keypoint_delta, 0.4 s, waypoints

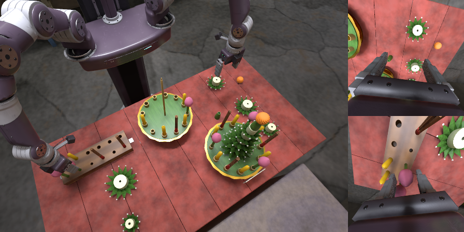R -434 747 163, 0 100 0, 86 0 -50, 54. L 246 657 596, 0 100 0, 86 0 50, 94. Base. Camera 1662, 0 89 47, 100 0 0

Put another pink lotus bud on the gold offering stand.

R500503501534499479465499519 L500500500 B500500500
